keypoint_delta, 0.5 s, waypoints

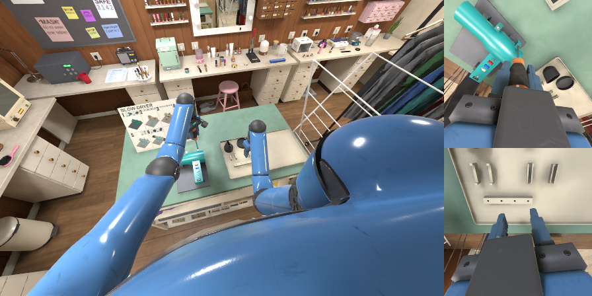R 163 739 457, 0 100 0, 91 0 42, 42. L -154 639 515, 0 100 0, 66 0 75, 30. Base. Camera 860, 0 83 56, 100 0 0

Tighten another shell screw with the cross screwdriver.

R500500500 L503502503486499457513499542 B500500500
